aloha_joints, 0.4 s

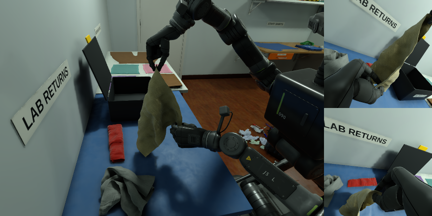R joints 142 12 -116 53 105 -81 67, 650 -115 386, 4 17 -98, 88 -47 -5, 0, tips 15 41 123, 16 55 124, 6 45 63, -10 43 56, -22 42 51. L joints 84 37 -79 106 37 -28 122, 572 -49 182, 5 -94 -34, -100 -5 0, 0, tips 16 -38 123, 16 -55 124, 6 -43 73, -10 -40 65, -21 -39 58. Torso joints 188. Base. Camera 749 437 577, -19 -82 -53, -98 19 5
[1.468, 0.647, -1.381, 1.850, 0.641, -0.486, 2.127, 0.00, 0.016, -0.038, 0.123, 0.016, -0.055, 0.124, 0.006, -0.043, 0.073, -0.010, -0.040, 0.065, -0.021, -0.039, 0.058, 2.477, 0.209, -2.022, 0.927, 1.828, -1.418, 1.169, 0.00, 0.015, 0.041, 0.123, 0.016, 0.055, 0.124, 0.006, 0.045, 0.063, -0.010, 0.043, 0.056, -0.022, 0.042, 0.051, 0.188, 0.000, 0.000, 0.000]

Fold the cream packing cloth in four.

[1.468, 0.647, -1.381, 1.850, 0.641, -0.486, 2.127, 0.00, 0.015, -0.038, 0.125, 0.016, -0.055, 0.126, 0.006, -0.043, 0.075, -0.010, -0.040, 0.067, -0.021, -0.039, 0.060, 2.477, 0.209, -2.022, 0.927, 1.828, -1.418, 1.169, 0.00, 0.016, 0.053, 0.118, 0.018, 0.043, 0.119, 0.006, 0.044, 0.063, -0.011, 0.043, 0.055, -0.022, 0.042, 0.051, 0.188, 0.000, 0.000, 0.000]
